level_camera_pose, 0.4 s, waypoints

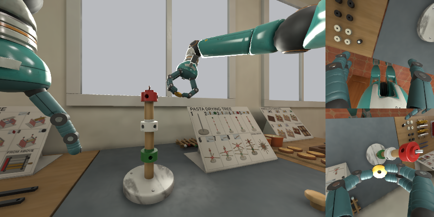R 59 -53 417, -38 88 -27, -91 -41 -5, 23, tips 0 -22 129, 12 18 131, -12 18 131. L -212 62 144, 0 100 0, 86 0 51, 126, tips 0 75 145, 12 -74 147, -12 -74 147. Base. Head -31 0. Camera 255, 0 0 100, 100 0 0
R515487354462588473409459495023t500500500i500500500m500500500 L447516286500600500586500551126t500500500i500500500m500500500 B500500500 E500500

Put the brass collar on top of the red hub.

R493477346491599493401490495008t500505498i500495498m500495498 L447516286501600500586500551126
